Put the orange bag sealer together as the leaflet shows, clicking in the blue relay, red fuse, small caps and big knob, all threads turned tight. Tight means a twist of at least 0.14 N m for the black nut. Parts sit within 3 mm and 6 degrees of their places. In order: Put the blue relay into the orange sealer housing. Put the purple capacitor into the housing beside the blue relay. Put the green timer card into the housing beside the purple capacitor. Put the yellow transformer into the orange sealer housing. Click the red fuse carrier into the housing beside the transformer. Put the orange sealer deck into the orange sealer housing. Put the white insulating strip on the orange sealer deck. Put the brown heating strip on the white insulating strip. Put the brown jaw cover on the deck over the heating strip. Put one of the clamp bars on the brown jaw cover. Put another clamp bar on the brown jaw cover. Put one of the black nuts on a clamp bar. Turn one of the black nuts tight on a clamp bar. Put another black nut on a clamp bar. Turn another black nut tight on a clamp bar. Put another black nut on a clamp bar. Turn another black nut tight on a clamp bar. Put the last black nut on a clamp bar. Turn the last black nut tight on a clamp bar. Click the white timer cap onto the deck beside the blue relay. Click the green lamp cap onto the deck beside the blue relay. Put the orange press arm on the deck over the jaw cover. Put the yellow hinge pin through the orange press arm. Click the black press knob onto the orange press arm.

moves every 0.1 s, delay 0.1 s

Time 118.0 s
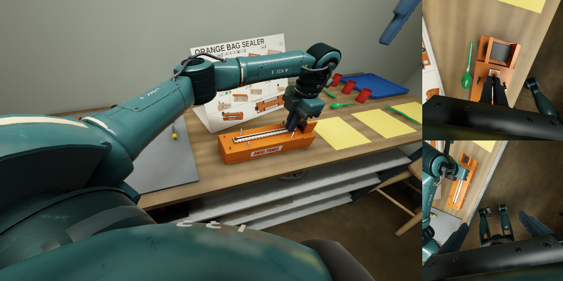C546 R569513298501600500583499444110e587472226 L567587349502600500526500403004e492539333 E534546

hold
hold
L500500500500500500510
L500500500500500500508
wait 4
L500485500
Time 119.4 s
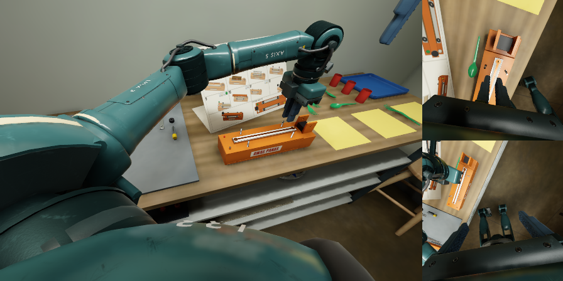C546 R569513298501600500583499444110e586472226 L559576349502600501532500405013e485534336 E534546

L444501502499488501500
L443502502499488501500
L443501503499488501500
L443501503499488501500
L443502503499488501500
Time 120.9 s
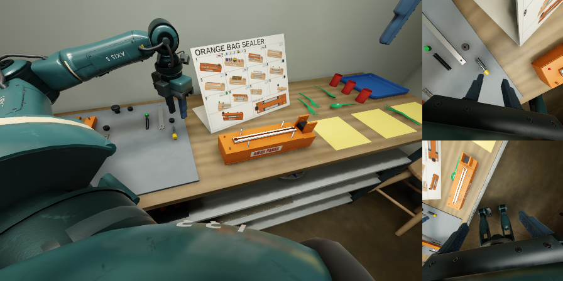C546 R569513298501600500583499444110e587472226 L471577354501600501584500445039e404537321 E534546

L445506503500488500500
L445506503499488500500
L445507503499488501500
L445507503500488501500e482497469
L445506504500488500500e485499470
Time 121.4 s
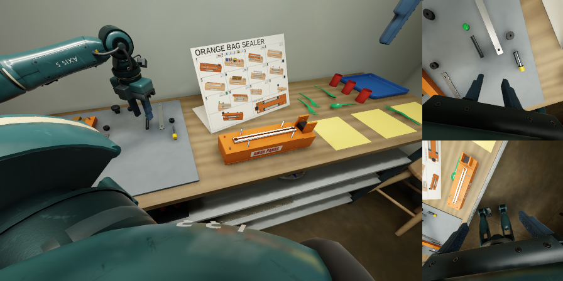C546 R569513298501600500583499444110e587472226 L442580356500600500593500464039e389534302 E534546

L445506504500489500500
L445507503500489501500
L445506503500488501500
L445506503500488500500
L445506503500488500500e496499487
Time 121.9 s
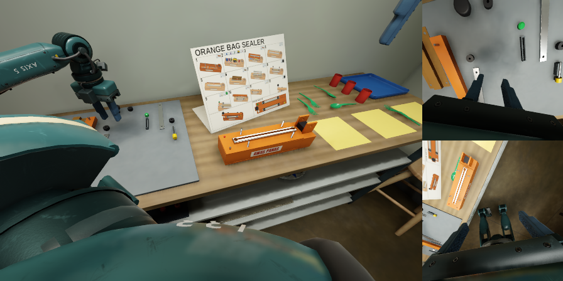C546 R569514298501600500583499444110e587472226 L415584358500600500598500483039e383532288 E534546

L445506503500488501500e497502490
L445506504500488501500
L445506503500489500500
L446506503500489500500
L451506503500489501500
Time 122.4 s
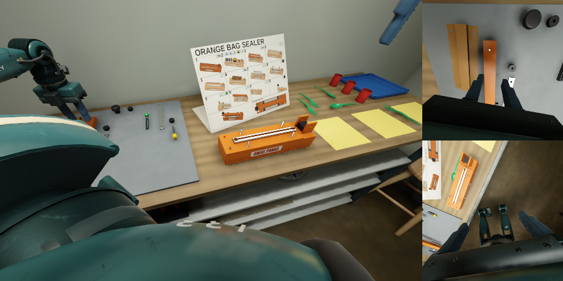C546 R569513298501600500583499444110e587472226 L383587359501600500600499507039e382532284 E534546

L461505503500491501500
L473503502500494501500
L486502501e501504503
hold
L500500501
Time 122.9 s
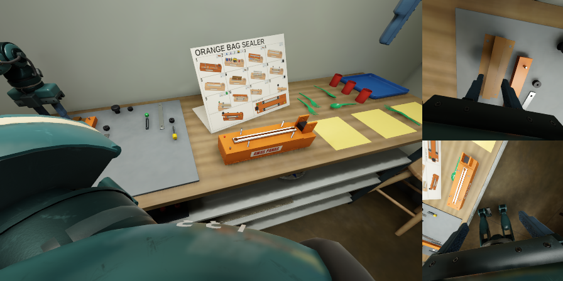C546 R569513298501600500583499444110e587472226 L365589360500600500598500520039e382532287 E534546

hold
L501502500
L501512499
L501522498501500499500
L501525498
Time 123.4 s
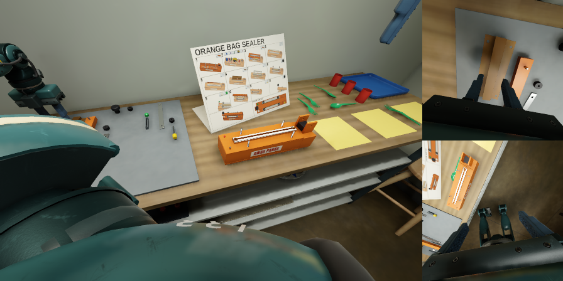C546 R568513298501600500583499444110e586472226 L365591360500600500598500520039e382533287 E534546

L501522499
L501517500
L500513500
L499507500
hold
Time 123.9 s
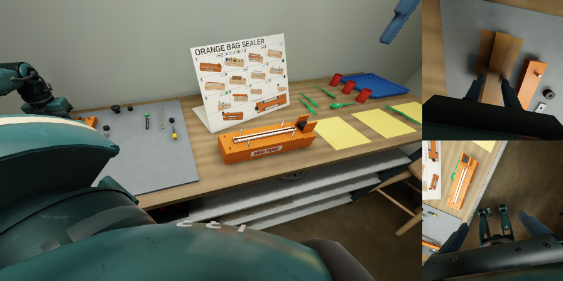C546 R568513298501600500583499444110e587472226 L366602360500600501598499520039e382533287 E534546

L500500500
L500500500500500500460
L500500500
hold
hold
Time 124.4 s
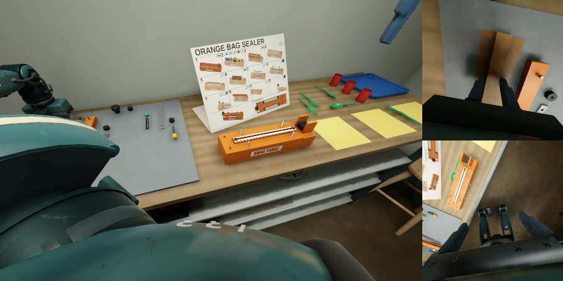C546 R568513298501600500583499444110e587472226 L365602360500600501598499520029e382533287 E534546

hold
hold
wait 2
L500484500
L500468500e499497495
L500454500e499498495
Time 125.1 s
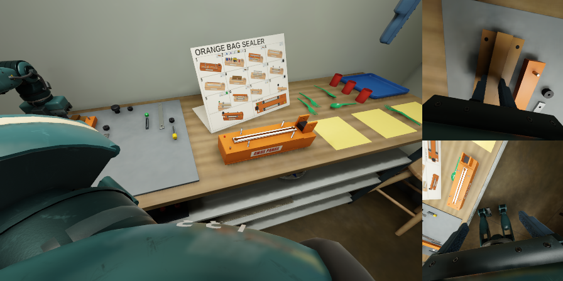C546 R569513298501600500583499444110e587472226 L365598360500600501598499520025e382533287 E534546

L502449500
L511452500500502500500
L523461498499505500500
L538474497499507500500
L549487496500508500500e498502494
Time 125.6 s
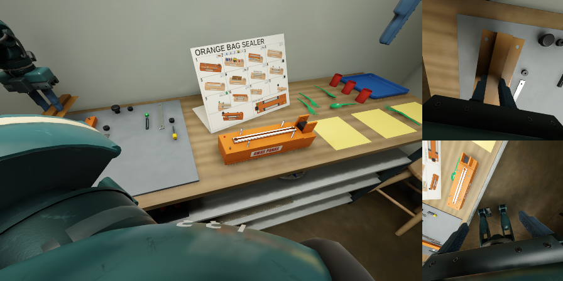C546 R569513298501600500583499444110e587472226 L372575359500600501599499515025e382531285 E534546

L555495495500509500500
L556499495500509499500
L556501495499510499500
L556501495499511499500
L556501495500511499500e504503513
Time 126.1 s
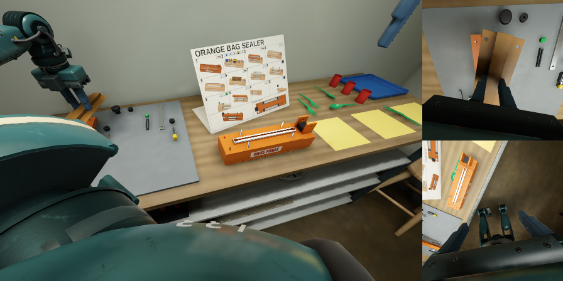C546 R569514298501600500583499444110e587473226 L400573357500600500600500499025e382531284 E534546

L556500495500512499500e505505516
L556500494500513499500e507506521
L555500494500514500500
L554501494500514500500
L555501494499515500500
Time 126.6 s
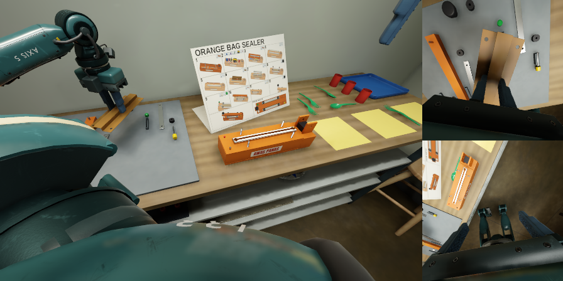C546 R568513298501600500583499444110e587472226 L430573354500600501597500475025e385533293 E534546

L555500495499516499500
L555500495500518499500
L554500494500518499500
L555500494500518500500
L555500495500518500500
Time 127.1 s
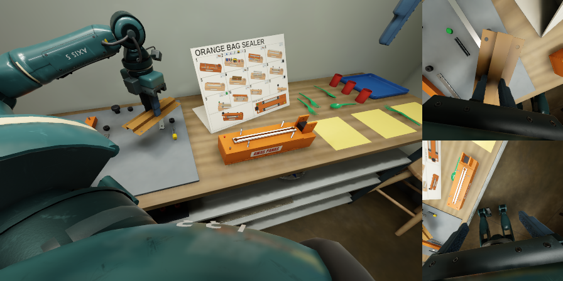C546 R569514298501600500583499444110e587472226 L459573351500600500585500447025e394535311 E534546

L555500495500518500500
L554500495500517500500
L554500495500516499500e542502531
L555500495500516499500
L555500496500515499500
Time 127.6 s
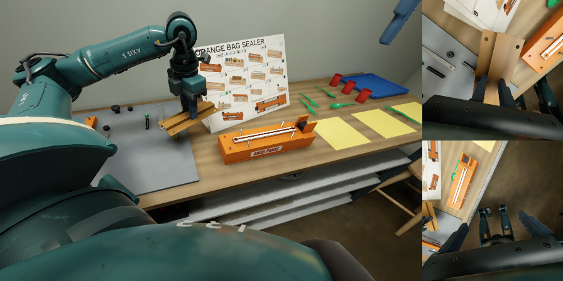C546 R569513298501600500583499444110e587472226 L488573348500600500564500423025e415538329 E534546

L555500496500513500500
L555500495500513500500e551495518
L555500496501512499500e549491514
L555500497501511499500e550492508
L555501497500510499500e553496506
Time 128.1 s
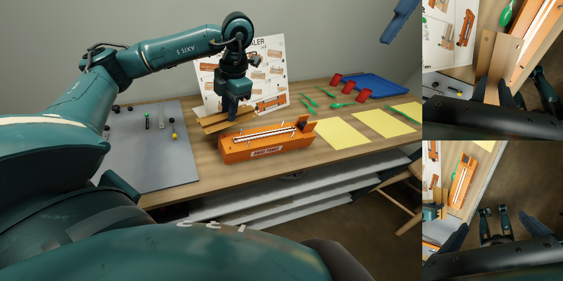C546 R568513298501600500583499444110e586473226 L517573346500600500544500410025e441537340 E534546

L555502496500510500500e552498502
L552505497501509499500e550498498
L548509497501508499500
L533513498500506499500
L518515499500504499500
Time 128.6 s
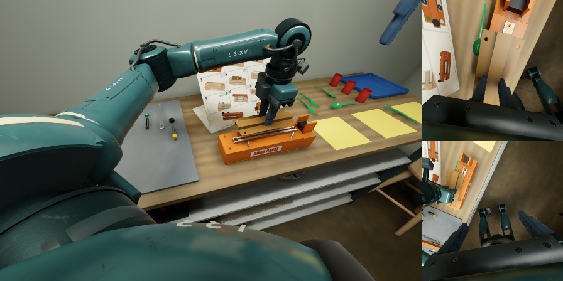C546 R569513298501600500583499444110e587472226 L544576344500600500528500404025e468535341 E534546

L506512501
L501505501500501500500
hold
hold
L500503499
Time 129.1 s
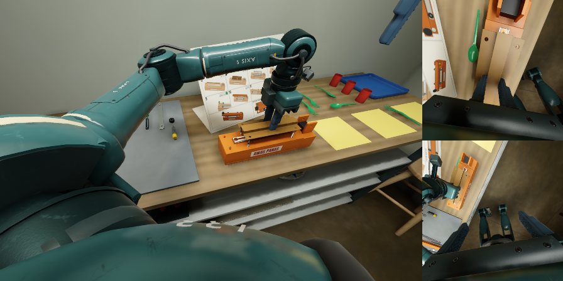C546 R568513298501600500583499444110e587472226 L547579344500600500525500403025e472537340 E534546

L500506499
L500506499500499500500
hold
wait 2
L500500500
L500502500
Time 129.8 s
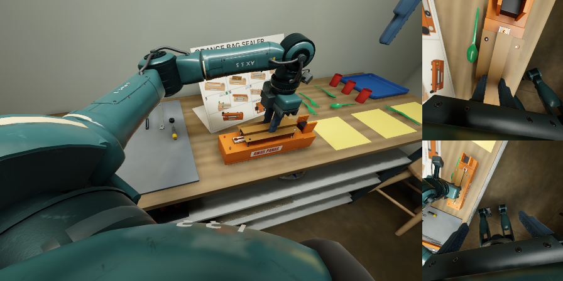C546 R569513298501600500583499444110e587472226 L547581344500600500526500404025e472538340 E534546

L500504500
L500506500
L500506500
L500505500
L500505500
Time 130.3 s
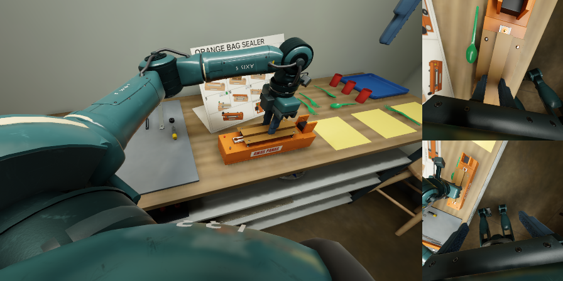C546 R569513298501600500583499444110e587472226 L547584344500600500526500404025e472539340 E534546

L500506500
L500506500
L500505500
L500505500
L500505500
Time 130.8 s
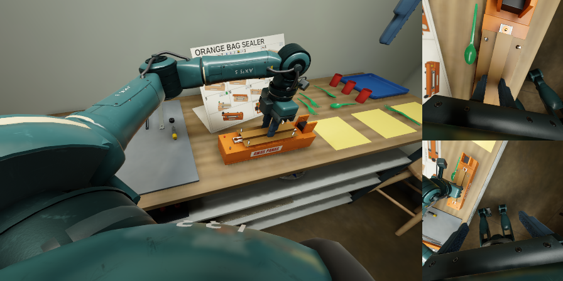C546 R568513298501600500583499444110e587472226 L547587344500600500526500404025e472540340 E534546

L500505500
L500505499
L500506499
L500506500
L500504500
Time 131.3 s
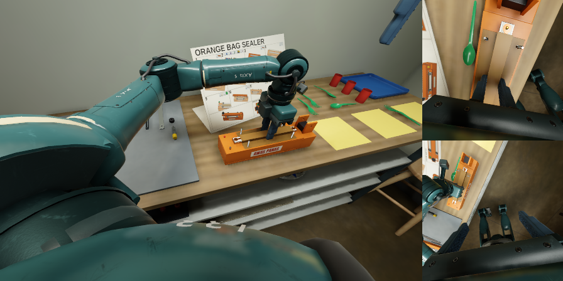C546 R568513298501600500583499444110e587472226 L547589344500600500526500403025e472542340 E534546

L500500500
hold
hold
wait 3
L500500500500500500510
L500500500500500500508
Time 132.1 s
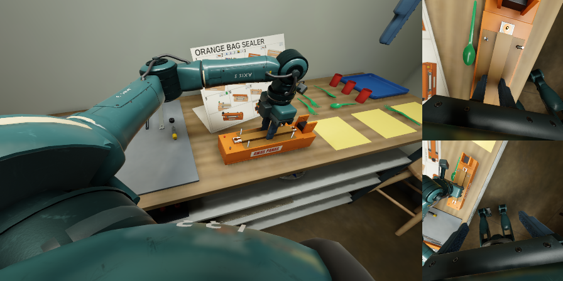C546 R569513298501600500583499444110e587472226 L547589344500600500526500404025e471542340 E534546

hold
hold
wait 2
L499485500500499500500
L496472500500496500500
L483471503500490500500
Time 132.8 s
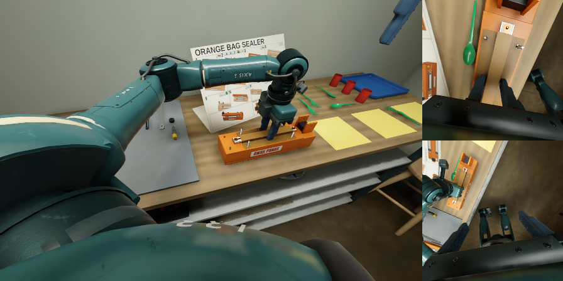C546 R568513298501600500583499444110e587472226 L546589344500600500526500404033e471541340 E534546

L468481505500485500500
L457491507500482500500
L454497507500482500500
L453500507499482500500
L453502508499482500500
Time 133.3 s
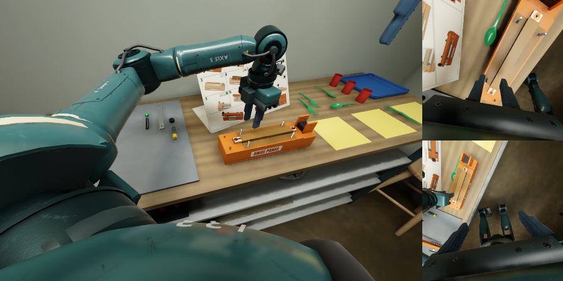C546 R568513298501600500583499444110e587472226 L530578346501600500551500414033e456538342 E534546

L453503508500481501500
L453503508500482501500
L453503509500482501500
L453504511500482500500
L454505512500482500500
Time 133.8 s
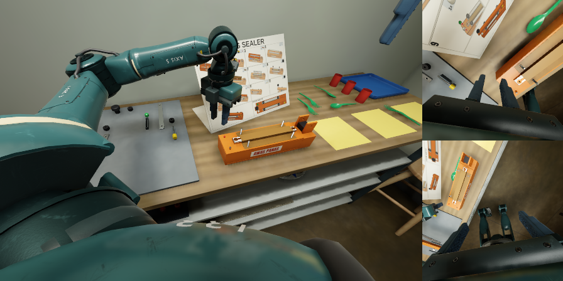C546 R569513298501600500583499444110e587472226 L505579351500600500576500435033e432539338 E534546

L454506513499482501500
L455506515499482501500
L456507517500482500500
L457507520501481500500
L459507521500482500500
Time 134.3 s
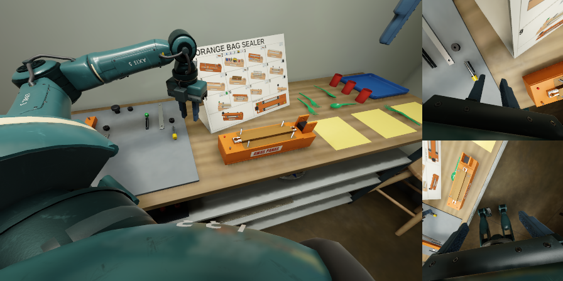C546 R569513298501600500583499444110e587472226 L481583358500600500593499464033e412539328 E534546

L460507524500482501500
L461507527500482501500
L464507529500482500500
L466507532500482500500
L468506535501482501500
